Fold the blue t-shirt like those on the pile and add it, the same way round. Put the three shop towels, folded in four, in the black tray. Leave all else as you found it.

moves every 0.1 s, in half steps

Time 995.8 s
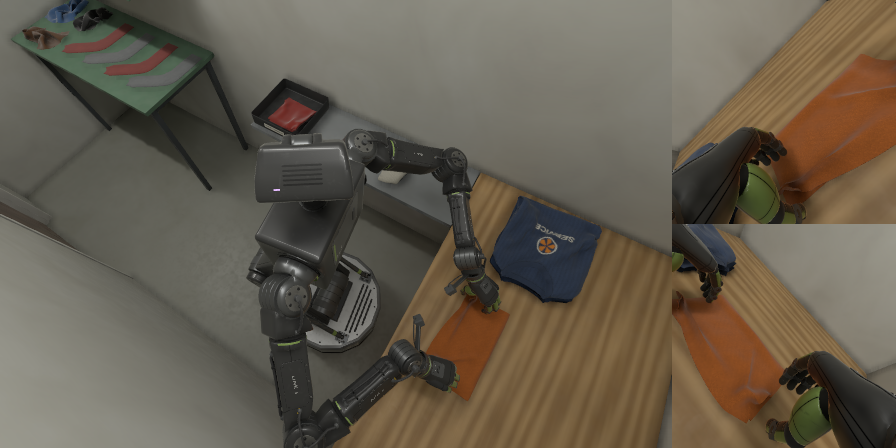C564 R562765259506600498596494472047t515516624i521578626m504579626r487579622l473581609e472719223 L603778309501600500429501571066t515494624i521413625m504413625r488412621l473410609e580716403

L489470501502524501500
L486472501499526502500
L485472503499526502500
L480474502500524500500e508472509
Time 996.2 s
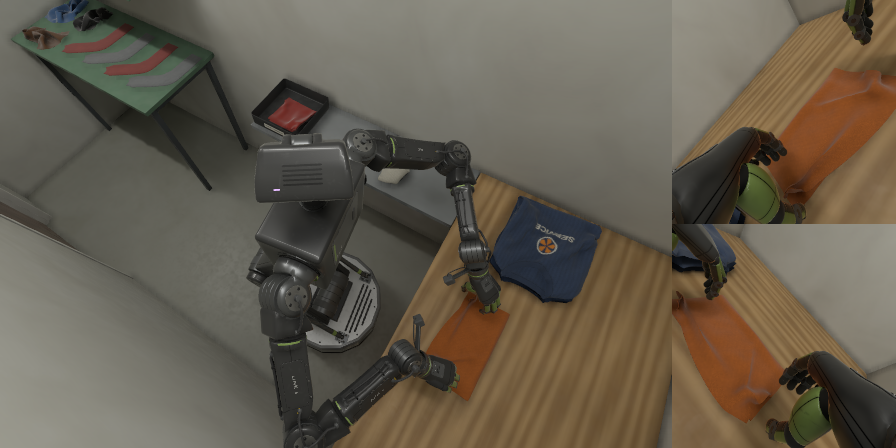C564 R562765259506600498596494472047t515516624i521578626m504579626r487579622l473581609e472719223 L600772309500600500444500583066t515494624i521413625m504413625r488412621l473410609e582712406

L479474501500524500500e508474506
L479478504502522501500
L479482504502520501500
L483484502500516500500
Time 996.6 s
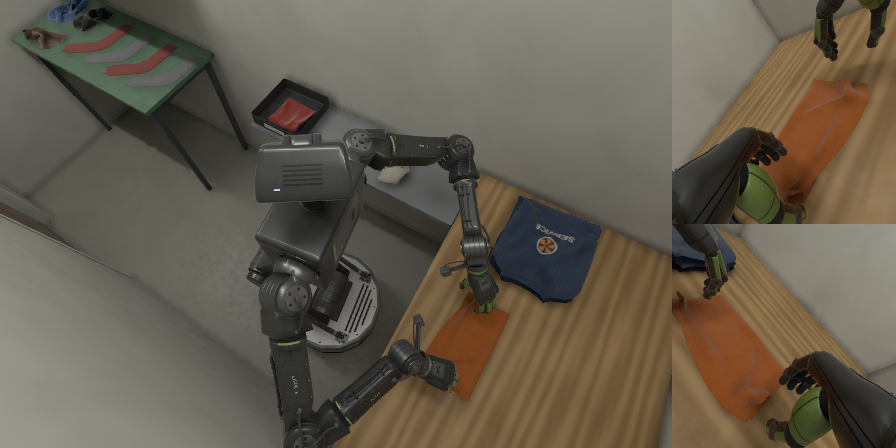C564 R562765259506600498596494472047t515516624i521578626m504579626r487579622l473581609e472719223 L596768309500600500459500591066t515494624i521413625m504413625r488412621l473410609e583707407

L486488501499512502500
hold
L499496502500502500500
hold
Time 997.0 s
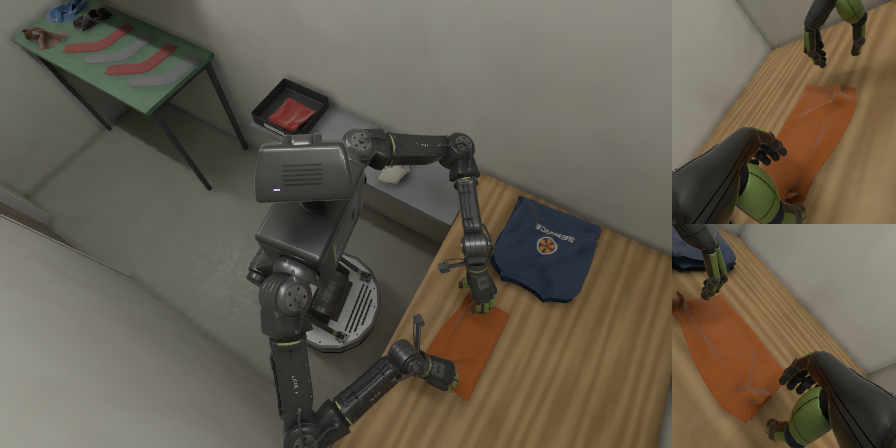C564 R562765259506600498596494472047t515516624i521578626m504579626r487579622l473581609e472719223 L594767309500600500464500593066t515494624i521413625m504413625r488412621l473410609e583706408

L499498502
Lt500494500i500506500m500505500r500505500l500505500
R506498499500496500500 L496498499500504500500
R514496499500490500500 L495498496500508500500i500506500m500505500r500505500l500505500
